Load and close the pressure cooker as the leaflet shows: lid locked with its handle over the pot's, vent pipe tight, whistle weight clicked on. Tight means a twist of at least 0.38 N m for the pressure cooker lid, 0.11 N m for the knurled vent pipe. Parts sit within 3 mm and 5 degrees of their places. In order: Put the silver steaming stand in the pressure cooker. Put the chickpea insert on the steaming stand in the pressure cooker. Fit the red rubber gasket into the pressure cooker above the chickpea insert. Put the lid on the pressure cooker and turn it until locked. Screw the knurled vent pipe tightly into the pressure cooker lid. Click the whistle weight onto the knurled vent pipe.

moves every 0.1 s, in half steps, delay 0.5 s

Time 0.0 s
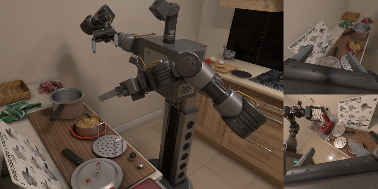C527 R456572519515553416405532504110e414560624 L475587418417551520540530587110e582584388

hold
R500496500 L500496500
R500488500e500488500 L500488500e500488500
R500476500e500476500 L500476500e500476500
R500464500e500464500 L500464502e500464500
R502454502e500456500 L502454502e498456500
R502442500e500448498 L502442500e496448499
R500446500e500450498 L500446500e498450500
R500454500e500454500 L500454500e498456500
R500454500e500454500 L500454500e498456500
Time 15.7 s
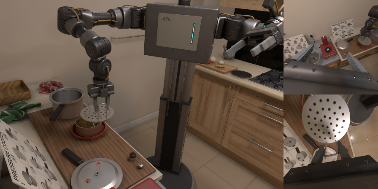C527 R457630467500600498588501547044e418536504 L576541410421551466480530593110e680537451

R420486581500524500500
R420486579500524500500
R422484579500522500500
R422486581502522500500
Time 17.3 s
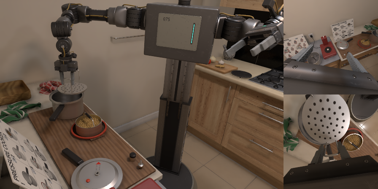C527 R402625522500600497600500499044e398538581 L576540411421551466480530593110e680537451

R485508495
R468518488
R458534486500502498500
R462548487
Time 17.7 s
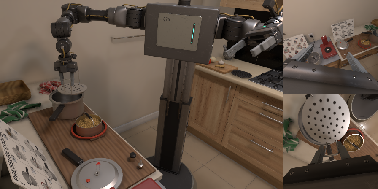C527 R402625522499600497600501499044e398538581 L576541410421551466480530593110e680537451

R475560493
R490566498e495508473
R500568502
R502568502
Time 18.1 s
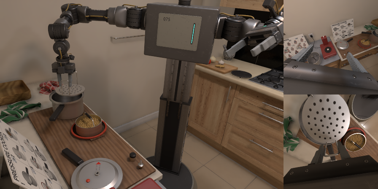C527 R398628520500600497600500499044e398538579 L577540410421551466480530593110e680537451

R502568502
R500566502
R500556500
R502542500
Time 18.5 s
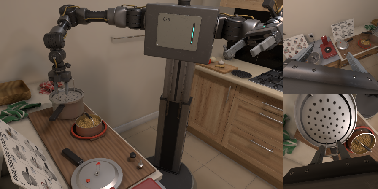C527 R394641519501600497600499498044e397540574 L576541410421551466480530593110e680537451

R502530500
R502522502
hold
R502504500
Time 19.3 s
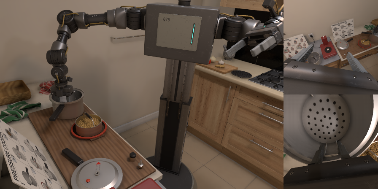C527 R394661519500600497600500498044e397547565 L576541410421551466480530593110e680538451

R500500500500500500504
hold
hold
hold
hold
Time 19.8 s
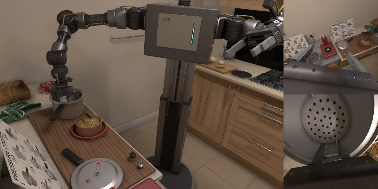C527 R394661519500600497600500498044e397548565 L576541410421551466480530593110e680538451

hold
hold
hold
R500476508
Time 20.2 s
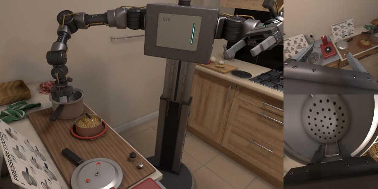C527 R394661519500600497600499498048e397548565 L576540411421551466480530593110e680538451

R501450514500500500503
R507420520498498502500
R518410522498494502497
R540428503493484507500
R560458483488474512492
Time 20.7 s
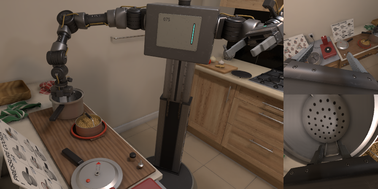C527 R394661519500600497600500498048e397548565 L576541410421551466480530593110e680538451

R571484467485468517500
R571496460485468517500e497498483
R569502460486468520500
R566504462486468520497
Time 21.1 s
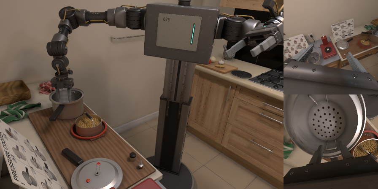C527 R395647522500600496600500499051e398543575 L576541410421551466480530593110e680538451

R568506464486468520507
R568506464488468522500
R568504462489468524500
R569504460489468524500e503524407
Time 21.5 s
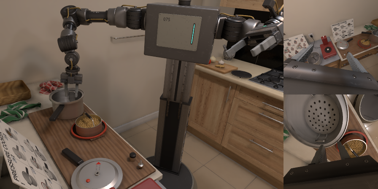C527 R408642517491599485598512518043e398542578 L577540410421551466480530593110e680537451

R567508458489470524500
R561514459492472523500
R545522464495480517500e523548413
R528528471496490509500
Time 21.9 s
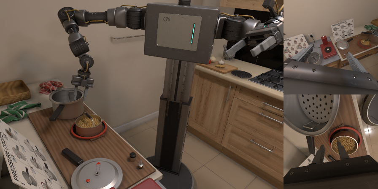C527 R421643510481595474588528537040e397544568 L576540411421551466480530593110e680537451

R513520484
R503508494500498502500
hold
hold
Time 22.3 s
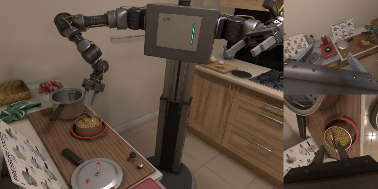C527 R433644503473589463575543550040e399550547 L576541410421551466480530593110e680538451

hold
R496516491
R489532484
R483542481
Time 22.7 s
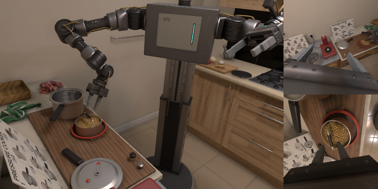C527 R438648497470586460568549555040e402556539 L576541410421551466480530593110e680538451

R483540481498500500500
R487534483
R490524486
R496514491
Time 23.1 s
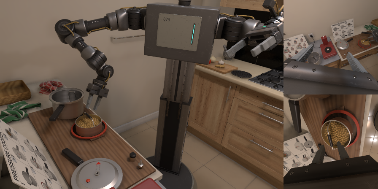C527 R438649497470586460568549555040e402557540 L577541410421551466480530593110e680538451

hold
hold
R500500502500500500460
hold
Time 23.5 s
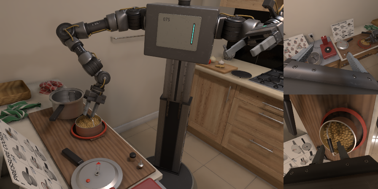C527 R435657493470586459568549554040e402561544 L576540410421551466480530593110e680538451

hold
hold
hold
hold
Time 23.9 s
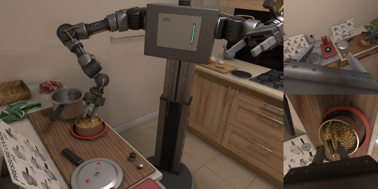C527 R434659492470586459568550554040e402562545 L577541410421551466480530593110e680538451

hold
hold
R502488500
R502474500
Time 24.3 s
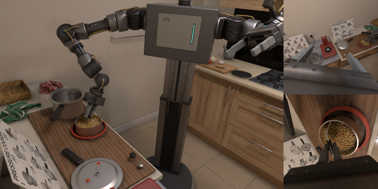C527 R434659492470586459568549554013e402562545 L576541410421551466480530593110e680538451

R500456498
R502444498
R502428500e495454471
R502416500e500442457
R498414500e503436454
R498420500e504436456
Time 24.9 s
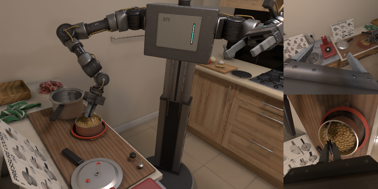C527 R434657492470586460568549555012e402561544 L576541410421551466480530593110e680538451

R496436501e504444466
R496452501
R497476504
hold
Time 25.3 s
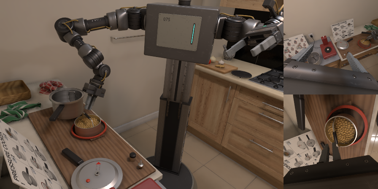C527 R435644492470586459568550554004e401553541 L577540411421551466480530593110e680537451

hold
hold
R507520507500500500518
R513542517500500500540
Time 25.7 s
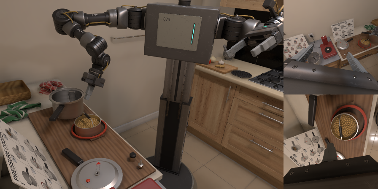C527 R435630492470586459568550554000e401542535 L577541410421551466480530593110e680538451

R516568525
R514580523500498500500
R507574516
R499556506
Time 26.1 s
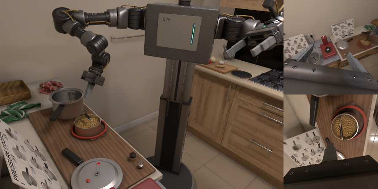C527 R434629492470586459568550554000e402541534 L576541410421551466480530593110e680538451

R498528500
R500510498
hold
hold
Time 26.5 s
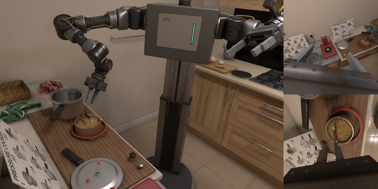C527 R437641496470586459567549555029e402552536 L577541410421551466480530593110e680538451

hold
hold
R495516493
R488532486
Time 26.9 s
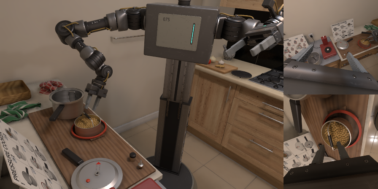C527 R437649497470586459567550555040e401558543 L576540411421551466480530593110e680538451

R485542481
R485538481500500500500
R487532483e502510500
R490526488
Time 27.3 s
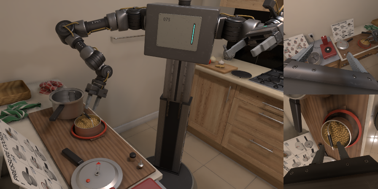C527 R437648496470586459567550555040e401558544 L576541410421551466480530593110e680538451

R495514493
hold
hold
R500498500500500500460
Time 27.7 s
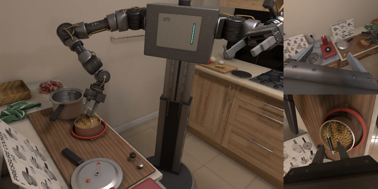C527 R435655494470586459567549555040e402562547 L576541410421551466480530593110e680538451

R500500500
hold
hold
hold
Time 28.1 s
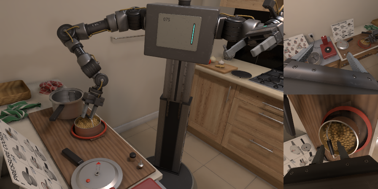C527 R433659491470586459567549555040e402563547 L576541410421551466480530593110e680538451

hold
hold
hold
R500488500
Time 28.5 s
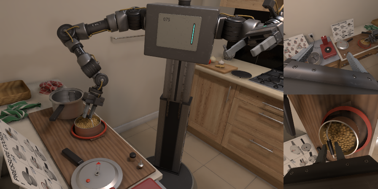C527 R433659491470586459567549555019e402563547 L576541410421551466480530593110e680538451

R502474500
R500454498
R502440500
R502418500
R504406501
R500406498e499438461
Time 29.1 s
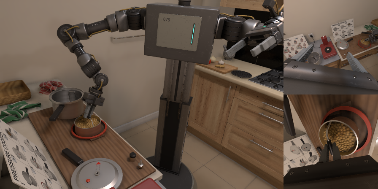C527 R433659491470586459567549555012e402563546 L576541410421551466480530593110e680538451

R500418498e498442465
R498436498e501450474
R500452500e502458478
R500472500e501470484
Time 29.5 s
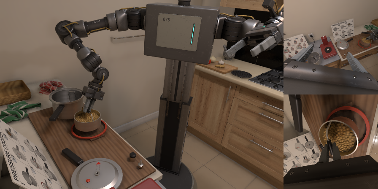C527 R434648492470587460567549555012e401557544 L576541410421551466480530593110e680538451

Re501486492
hold
hold
hold
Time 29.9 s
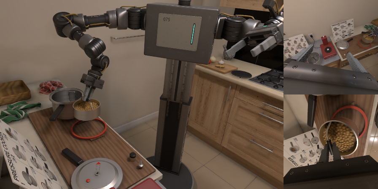C527 R434633492470587460567549555012e401546538 L576541410421551466480530593110e680537451

R492478511500502500500e497474507
R481464523500508500500e495458515
R459460543498518502500e487454538
R443472563500528502500
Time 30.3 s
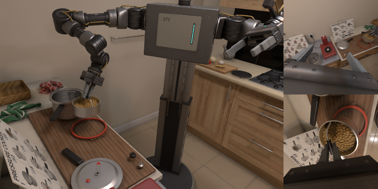C527 R433629491470586460567549555012e401542536 L576541410421551466480530593110e680537451

R431484577500536500500
R428490580500540500500
R426494582500542500500
R428496580500540500500
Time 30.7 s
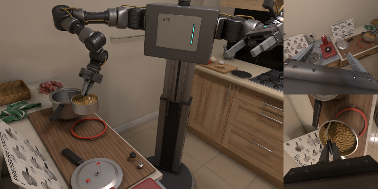C527 R431625494469587461569549553012e400539538 L576541410421551466480530593110e680538451

R430496578500540500500
R432494579500538502500
R433494577500538502500
R435496573500534500500
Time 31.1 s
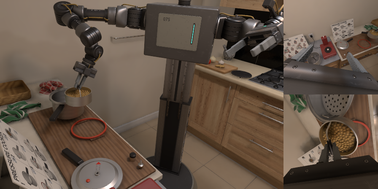C527 R417622509460586470580549534012e397535553 L576540410421551466480530593110e680537451

R448496559500522500500
R463496544500512500500
R481494525
hold
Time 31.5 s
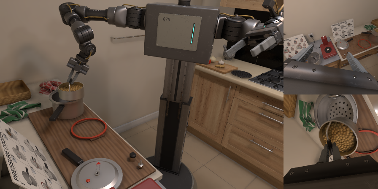C527 R403622524453587482586549511012e397537574 L576541410421551466480530593110e680537451

hold
hold
hold
hold
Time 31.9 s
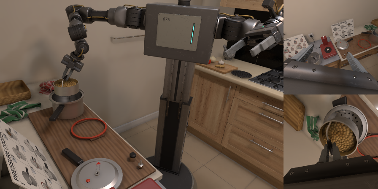C527 R393622535452587489588548499012e401541592 L576540411421551466480530593110e680537451

R502514502500500502500
R502534500
R502554500
R500566498502500500500
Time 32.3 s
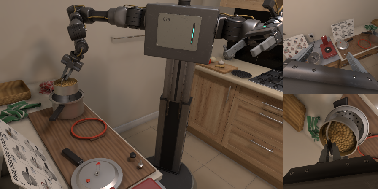C527 R393622536452587489587549499012e402541594 L576541410421551466480530593110e680537451

R502572500
R502574502
R502568502e495516481
R502562502
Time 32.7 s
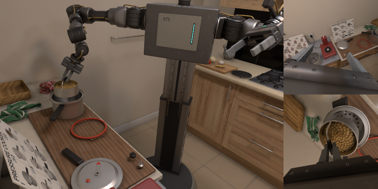C527 R393625536451586488587549499012e402541593 L576540411421551466480530593110e680537451

R504550503
R504534499
R504524501
R504518501
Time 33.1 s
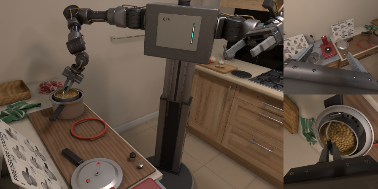C527 R393640535451586489587550499012e400542588 L576541410421551466480530593110e680537451

R502510502
hold
hold
hold
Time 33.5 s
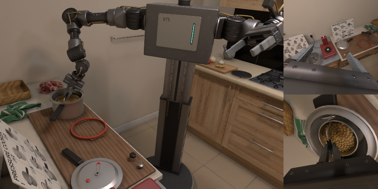C527 R393651535451586489587549499012e399546583 L576540410421551466480530593110e680538451

hold
R500500502502500500518
hold
hold
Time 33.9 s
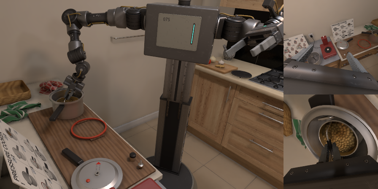C527 R393654535451586489587549499012e399547582 L576541410421551466480530593110e680538451

hold
hold
hold
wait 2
R508476501
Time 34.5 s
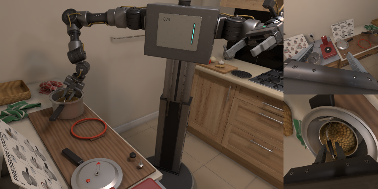C527 R393654536451586489587549499029e399547582 L577541410421551466480530593110e680538451

R516452501500498500500
R529432495504488501500
R539428487508478501500
R543442480512470502500
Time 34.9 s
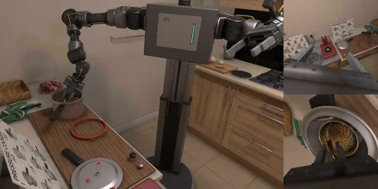C527 R393654536451586489587549500030e399547582 L576541410421551466480530593110e680538451

R542464473514466503500
R538484471516464503500
R537492468515462505500
R534498470515462505500
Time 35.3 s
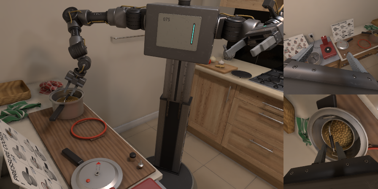C527 R397645535451587488587550505030e399545585 L576540410421551466480530593110e680538451

R536502470513462505503
R536504470513464505500
R537506468513462505500
R533508467513462507500
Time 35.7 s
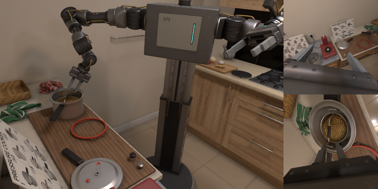C527 R405638530453587485582549530030e398544579 L577541410421551466480530593110e680538451

R533512467513462507495e507504422
R533512467513462507500e509502418
R533512467513464507500e512506423
R535514468513464507500e514506425
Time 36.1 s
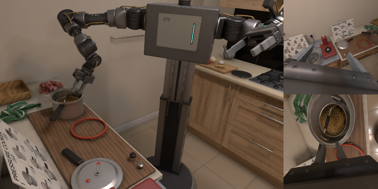C527 R412638524455587481569548554033e397547567 L576540411421551466480530593110e680538451

R532514469513462508500e518504424
R530514469513462508500
R530516469513462508500
R533516467513464508500
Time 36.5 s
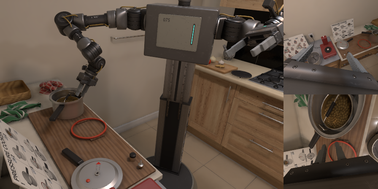C527 R418640518456587477552546572028e398548552 L576541410421551466480530593110e680538451

R533516467511462508503
R532516469511462508500e525502444
R530516471510464510500e528500436
R531514467510462510496
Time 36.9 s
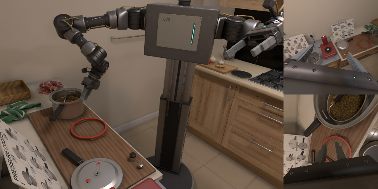C527 R424643512458587474529540587028e401550538 L577541410421551466480530593110e680538451

R533516467512462510500
R532516469512464510500
R532516469510464510500
R532516469510462512500
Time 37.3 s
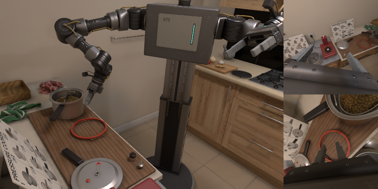C527 R431646506460587470503534594031e405553527 L576541410421551466480530593110e680538451

R530516469510462512500
R533516467510462512500
R531514467510464512500
R532514469510464512500
